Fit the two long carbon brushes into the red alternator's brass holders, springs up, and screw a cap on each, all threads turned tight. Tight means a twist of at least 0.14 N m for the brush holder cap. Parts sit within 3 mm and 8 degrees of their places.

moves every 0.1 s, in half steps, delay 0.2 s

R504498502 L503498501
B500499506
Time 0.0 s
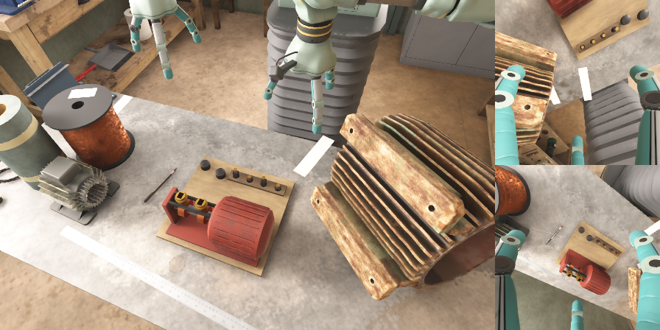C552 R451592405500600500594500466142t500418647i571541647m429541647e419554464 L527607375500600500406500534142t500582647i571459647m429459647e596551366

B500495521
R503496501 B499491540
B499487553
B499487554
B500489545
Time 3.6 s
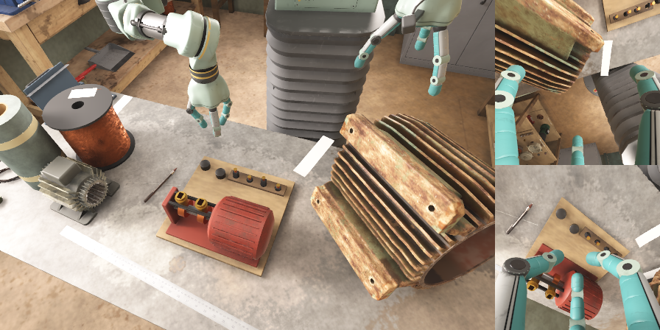C552 R474635386500600501597500474031t500473647i519511647m481511647e423580434 L572587376500600500401500517142t500582647i571459647m429459647e641539388

R521560498498504501500t500502500i501501500m499501500
R519560497500504500500
R519560497499504498500
R519560497500504500500
R521560498500506500500
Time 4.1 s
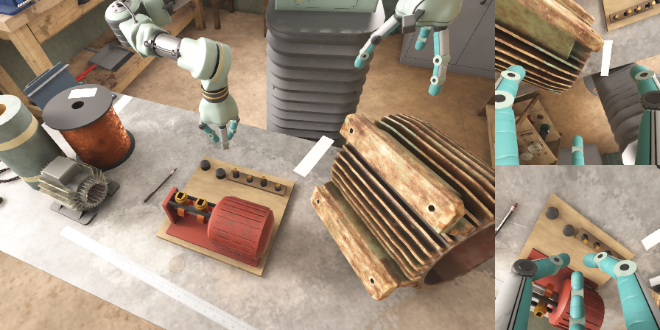C552 R478648385500600500596500471021t500480646i516509646m484509646e426588432 L572587376500600500401500517142t500582647i571459647m429459647e641539388

R521560498
R521558498500504500500
R513554498
R510544501498502501500
R503528501497502499500
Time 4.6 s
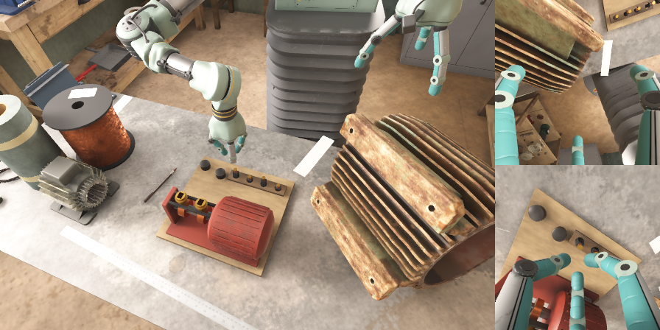C552 R482662384500600501595500468022t500481646i516509646m484509646e430598430 L572587376500600500401500517142t500582647i571459647m429459647e641539388

hold
R501502502
R501498502500500500500
hold
hold
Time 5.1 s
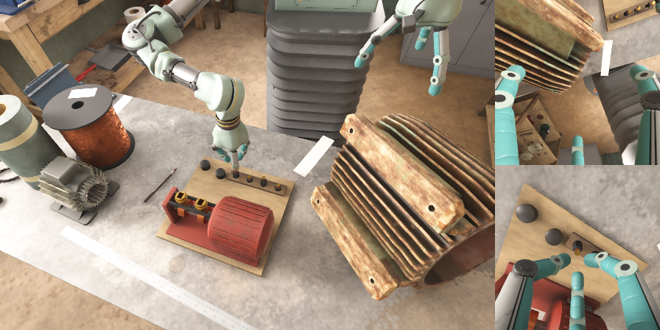C552 R483667384500600500594500467022t500481646i516509646m484509646e431601431 L572587376500600500401500517142t500582647i571459647m429459647e641539388

hold
hold
R502494503 L501496504
hold
hold
L502496503
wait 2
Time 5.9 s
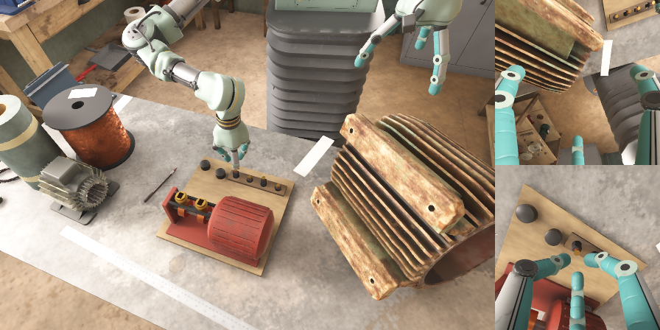C552 R483667384500600500594500467022t500481646i516509646m484509646e431600431 L572587376500600500401500517142t500582647i571459647m429459647e641539388

R501508502500502500500
R500522500500504500500
R500542500
R500552500
R501548502
R501536502
R501520502
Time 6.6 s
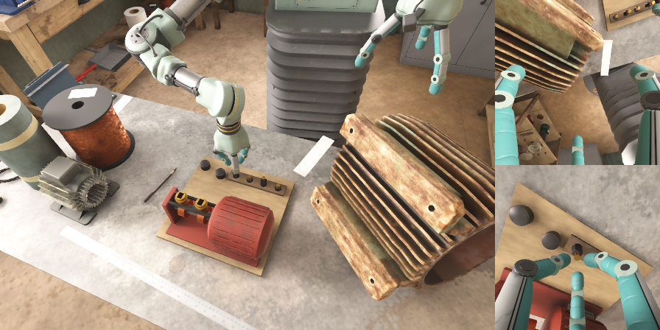C552 R483672384500600500594500465022t500481646i516509646m484509646e432604431 L573587376500600500401500517142t500582647i571459647m429459647e641539388

hold
hold
Rt500504500i497498500m503498500
Rm504498500
Rt500505500i496498500m504498500
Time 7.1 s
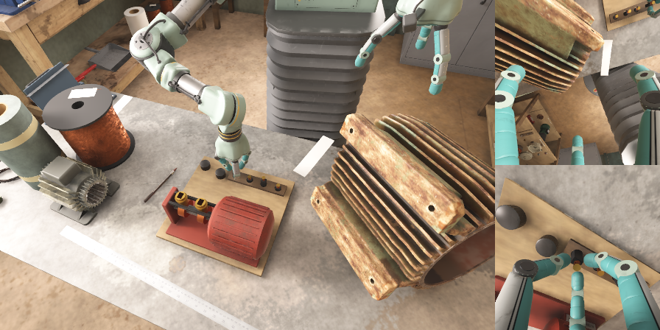C552 R483677384500600500594500465021t500481646i516509646m484509646e433607432 L573587376500600500401500517142t500582647i571459647m429459647e641539388

Rt500504500i496498500m504498500
Rt500504500i496498500m504498500
Rt500504500i496497500m504497500
Rt500505500i496497500m504497500
Rt500502499i497498498m503498498
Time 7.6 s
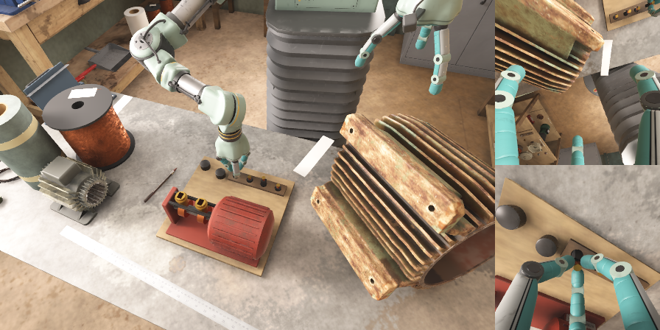C552 R483677384500600500594500465009t500488647i511507647m489507647e433607432 L573587376500600500401500517142t500582647i571459647m429459647e641539388

Rt500503497i494497496m506497496
Ri495497496
hold
Rt500503499i496498498
Rm504498498
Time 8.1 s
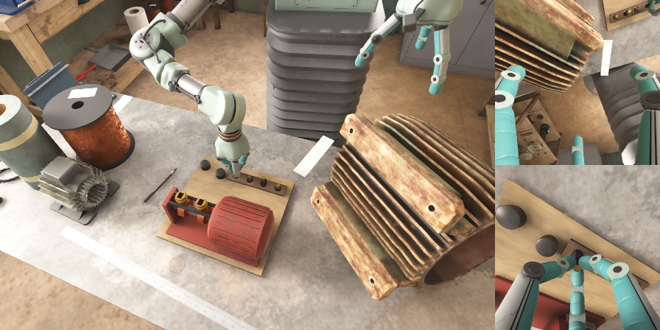C552 R483677384500600500594500465006t500489646i509505646m491505646e433607432 L573587376500600500401500517142t500582647i571459647m429459647e641539388

hold
hold
R499484503500498500500
R498468501500492500500
R494442494500478500500
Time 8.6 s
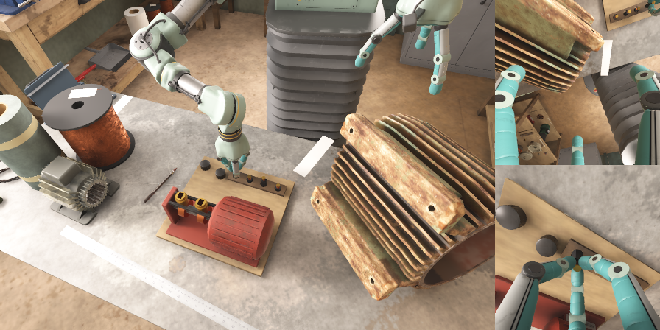C552 R483677384500600500594500465006t500489646i509505646m491505646e433607432 L573587376500600500401500517142t500582647i571459647m429459647e641539388

R486428483500464500500
R467418462500442500500
R450418444500426500500
R436420427500412500500
R431422423500408500500
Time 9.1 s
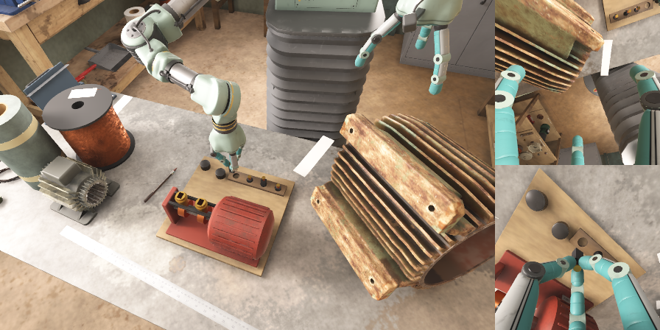C552 R480665380500600500599500488006t500489646i509505646m491505646e431599430 L573587376500600500401500517142t500582647i571459647m429459647e641539388

R431422419498406501500
R431422419498406501500
R431422419498404501500
R430422421498404501500
R435426425498410501500
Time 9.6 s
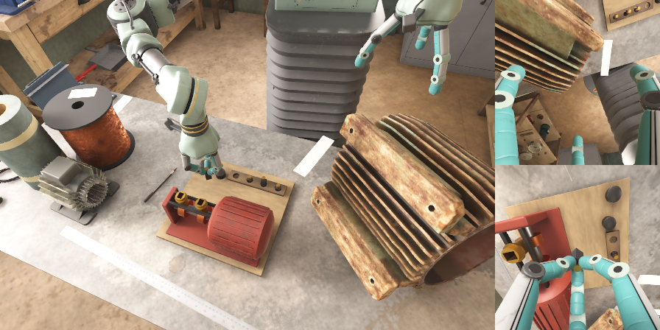C552 R466650363500600500586500550006t500489646i509505646m491505646e430583425 L572587376500600500401500517142t500582647i571459647m429459647e641539388

R441434434499418503500
R457456450499436503500
R472478468501454502500
R486496486500474500500
hold
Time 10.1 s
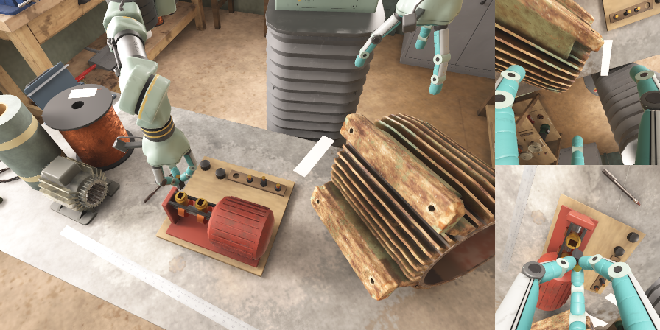C552 R454637349500600500545500589006t500489646i509505646m491505646e436571418 L573587376500600500401500517142t500582647i571459647m429459647e641539388

hold
hold
hold
R501506502499492498500
R501516502499486496500
R499524503500480493500
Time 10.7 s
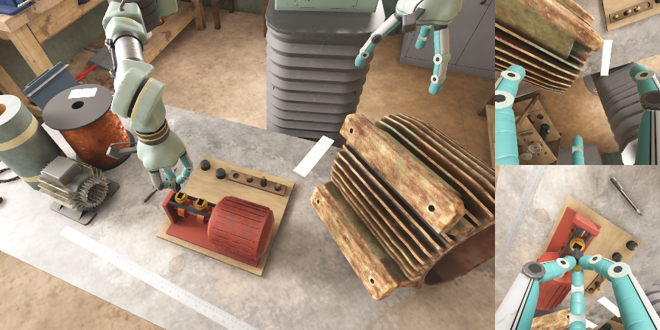C552 R452638347500600500537500593006t500489646i509505646m491505646e437571417 L573587376500600500401500517142t500582647i571459647m429459647e641539388

R499528503501480490500
R499524503500484493500
R501522502
R502514503
R502512503
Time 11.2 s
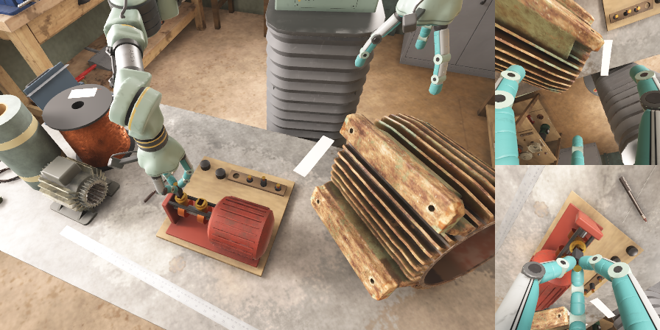C552 R452643347505600500526498596006t500489646i509505646m491505646e437574417 L573587376500600500401500517142t500582647i571459647m429459647e641539388

hold
hold
R501498502
hold
hold
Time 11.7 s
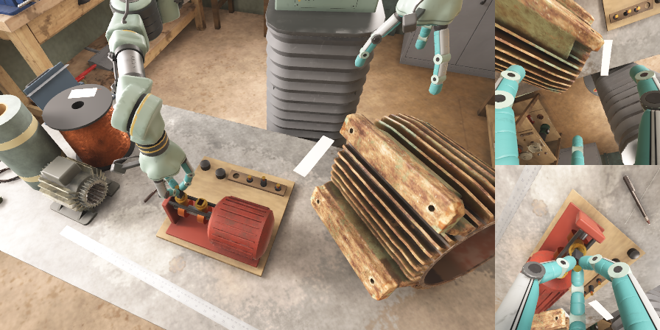C552 R452645347505600500525498597006t500489646i509505646m491505646e437576417 L573587376500600500401500517142t500582647i571459647m429459647e641539388

R502508503
R502520503
R502528503
R501528502i497499499
R501520502t500501500i499500500m501499500
Rt500499500i501500500m499500500
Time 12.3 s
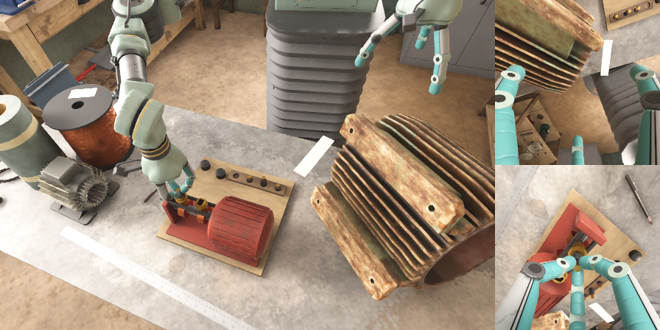C552 R452649347505600500525498597006t500489646i509505646m491505646e438577416 L573587376500600500401500517142t500582647i571459647m429459647e641539388

Rt500498500i502501500m498501500
Rt500496500i503502500m497502500
Rt500496500i504503500m496502500
Ri504503500
Ri504502501
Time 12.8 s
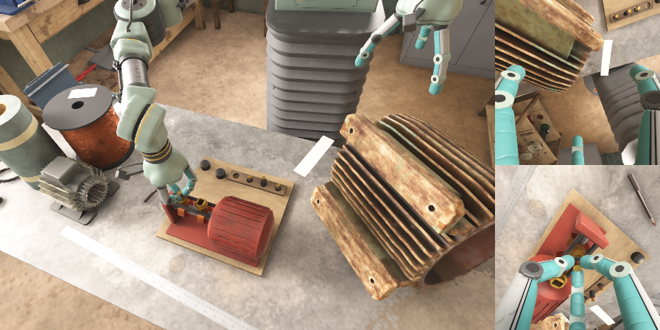C552 R452651347505600500525498597013t500485646i512507646m487507647e438579416 L573587376500600500401500517142t500582647i571459647m429459647e641539388

Rt500499500m499501500
Rt500499500m499501500
Rt500499500
Rt500499500
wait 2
R501480502500496500500t500499500i501501500m499501500
R503466505500490500500
R521452513498466501500t500499500
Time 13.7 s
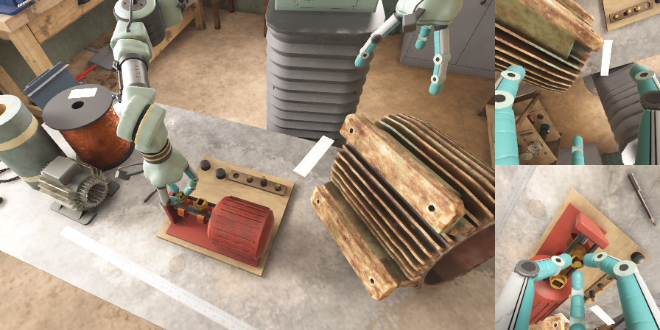C552 R452651347505600500525498597019t500482646i515509647m485509647e438579416 L573587376500600500401500517142t500582647i571459647m429459647e641539388

R541454525497444502500
R573480540495424503500
R596512553497418502500
R611538561497418502500
R614546563499418503500
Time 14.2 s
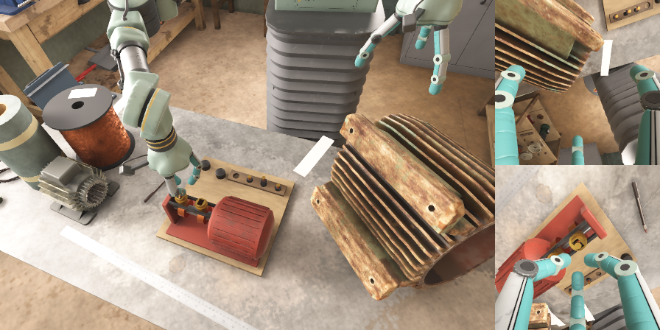C552 R459644351504600500493500600022t500481646i516510647m484510647e435574418 L573587376500600500401500517142t500582647i571459647m429459647e641539388

R616548564498418504500
R617548563499418503500
R617548563498418501500
R616546562498420501500
R611544561498422501500
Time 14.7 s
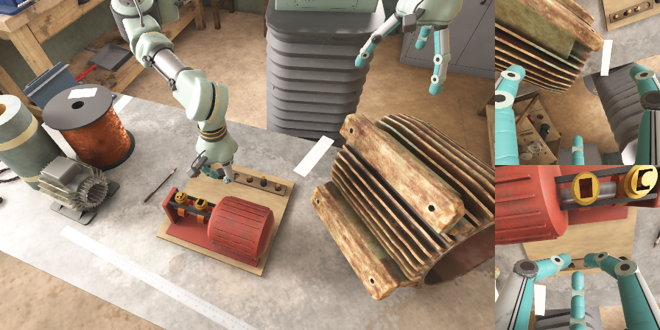C552 R480653363501600500443501582022t500481646i516510647m484510647e437577417 L573587376500600500401500517142t500582647i571459647m429459647e641539388

R600542556499430503500
R574538542501446502500
R546534525501462502500
R521524513 L499498503
hold
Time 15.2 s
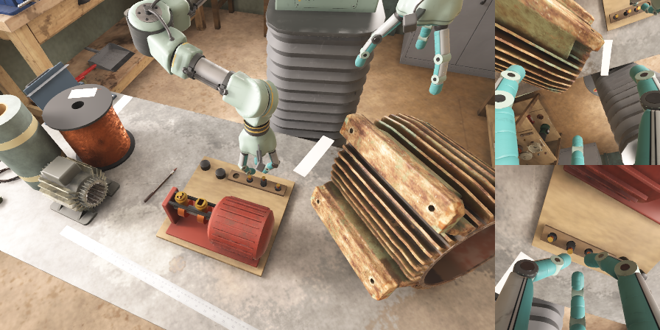C552 R502663374500600500409500542022t500481646i516510647m484510647e446582411 L573587376500600500401500517142t500582647i571459647m429459647e641539388

hold
hold
hold
R498508501
R496522501499502498500
R494542499
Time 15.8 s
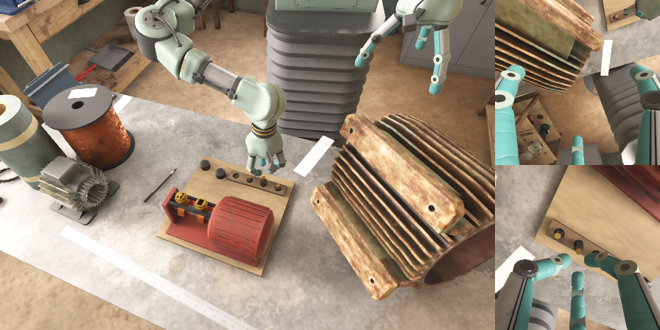C552 R504666376500600500406500534022t500481646i516510647m484510647e448583410 L573587376500600500401500517142t500582647i571459647m429459647e641539388

R496554501
R497550502
R499538503
R499520503
hold
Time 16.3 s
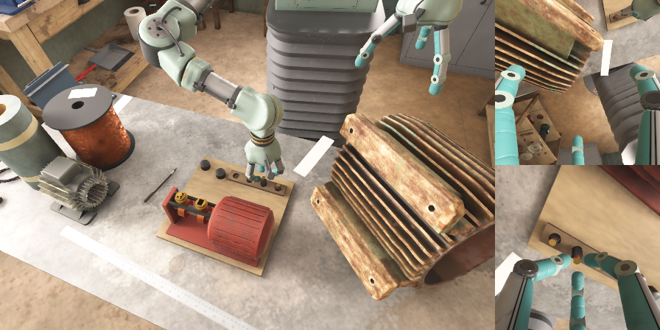C552 R504675375500600500406500535022t500481646i516510647m484510647e448589410 L573587376500600500401500517142t500582647i571459647m429459647e641539388

hold
Rt500504500i497498500m504498500
Ri496497500m504497500
Rt500504500i496497500m504497500
Rt500504500i496497500m505497500
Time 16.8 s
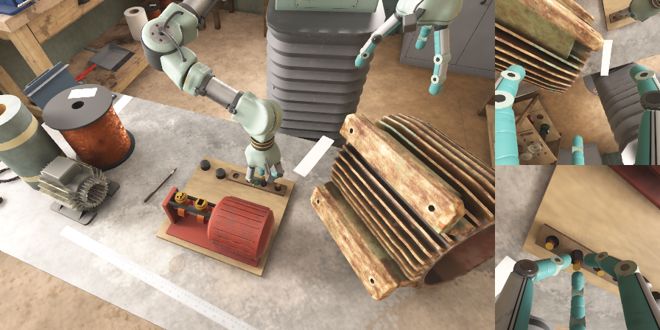C552 R504677375500600500406500535018t500483646i515509647m485509647e449591411 L573587376500600500401500517142t500582647i571459647m429459647e641539388

Rt500504500i495498500m505497500
Rt500504500i495498500m505497500
Rt500501500i499499499m502499499
Rt500503498i495497496m505497496
Rt500504498i494496496m507496496
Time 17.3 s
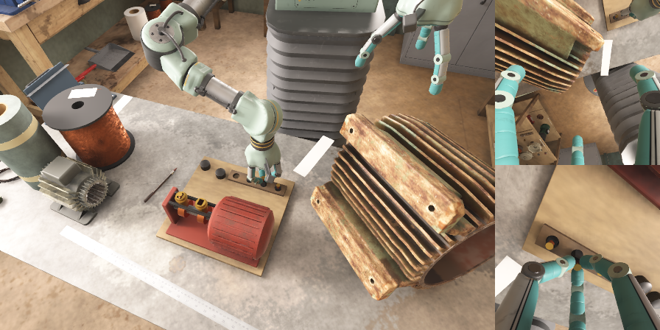C552 R504677375500600500406500535007t500488647i510506648m490505648e449591411 L573587376500600500401500517142t500582647i571459647m429459647e641539388

Rt500504498i495497497m506497497
hold
hold
R501482502498504501500
R498466501500510500500
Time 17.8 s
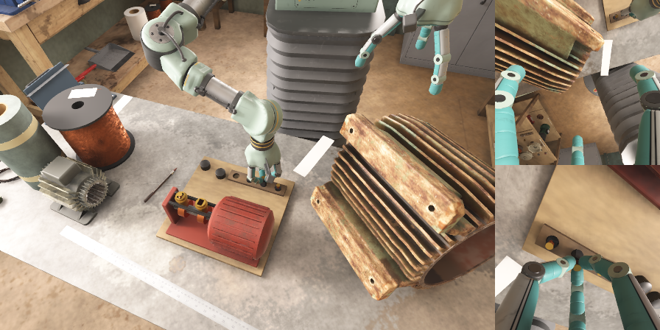C552 R504677375500600500406500535006t500488646i510505646m491505647e449591411 L573587376500600500401500517142t500582647i571459647m429459647e641539388

R490442492500524500500
R477426484500540500500
R457418464500560500500
R437418449500578500500
R420422435500590500500
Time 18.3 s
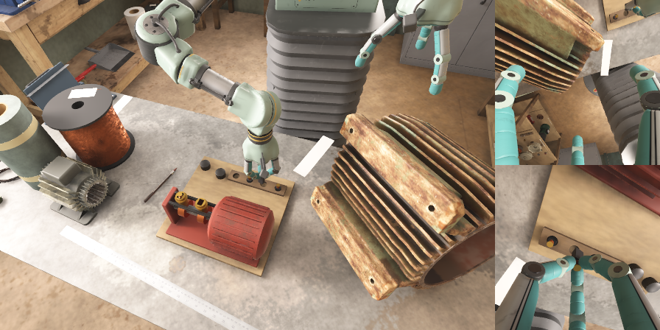C552 R501667373500600499415500552006t500488646i510505646m491505647e446585411 L573587376500600500401500517142t500582647i571459647m429459647e641539388

R415424432500594500500
R413422428500596500500
R414424430500596500500
R413422428500596500500
R417424430500594500500
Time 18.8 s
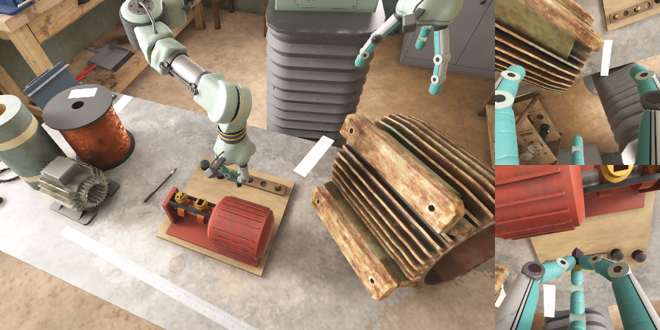C552 R484651358500600500465500594006t500488646i510505646m491505647e441578413 L573587376500600500401500517142t500582647i571459647m429459647e641539388

R420428431500590500500
R428436440500582500500
R444458456498564501500
R464480471499546503500
Rt500504498i496497498
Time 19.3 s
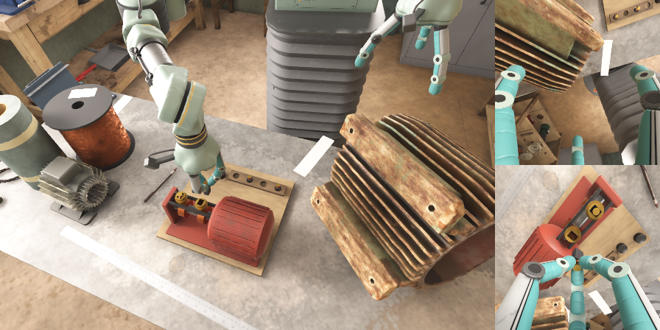C552 R468638344501600500527500596006t500488646i510505646m491505647e444572411 L573587376500600500401500517142t500582647i571459647m429459647e641539388

R492498496500512500500
hold
hold
R502498503498500501500
hold
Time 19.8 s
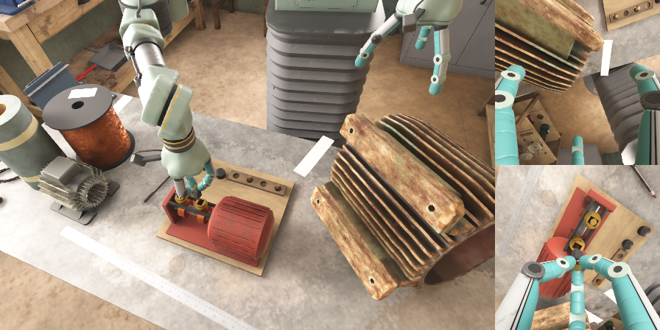C552 R465637342500600500537500593006t500489646i510505646m491505647e445572410 L573587376500600500401500517142t500582647i571459647m429459647e641539388

hold
hold
R499506503501494497500
R499516503501488494500
R498524501502482492500
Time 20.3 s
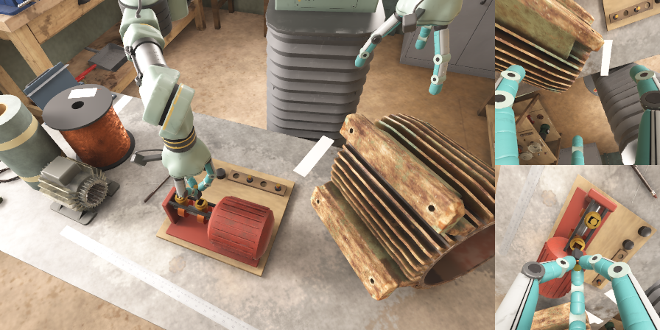C552 R465638342500600500537500593006t500489646i510505646m491505647e445572410 L573587376500600500401500517142t500582647i571459647m429459647e641539388

R498528501502482492500
R499524503
R499520503
R502516503
R501514502
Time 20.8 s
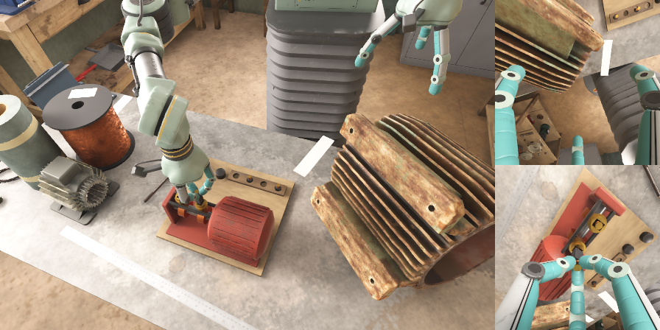C552 R465643342505600501528498596006t500489646i510505646m491505647e445575410 L572587376500600500401500517142t500582647i571459647m429459647e641539388

hold
hold
hold
hold
R501508504
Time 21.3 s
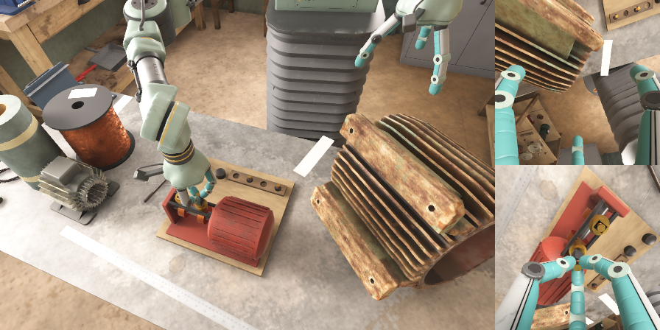C552 R465645342505600501527498596006t500489646i510505646m491505647e446577410 L573587376500600500401500517142t500582647i571459647m429459647e641539388

R501518504
R501528504
R501528502t500503499i497498499m504497498
R501520502t500501499i499499499m501499499
Rt500499500i501500500m499500500
Rt500498500i502501500m498501500
